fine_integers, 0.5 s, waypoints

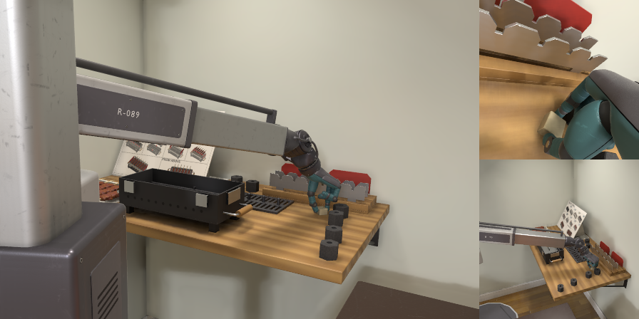R 726 -569 20, 0 0 -100, 44 -90 0, 7, tips 15 27 121, 15 65 123, 7 33 78, -8 29 70, -16 30 61. Base. Camera -587 -400 427, 98 6 -20, 7 -100 3
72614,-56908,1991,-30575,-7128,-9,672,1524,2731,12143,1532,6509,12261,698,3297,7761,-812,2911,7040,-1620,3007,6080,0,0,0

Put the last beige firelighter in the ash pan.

71996,-55020,5234,-30511,-7390,-18,0,1636,4099,11711,1748,5149,11979,692,3212,7095,-804,2776,6534,-1653,3097,5753,-1,-10,1
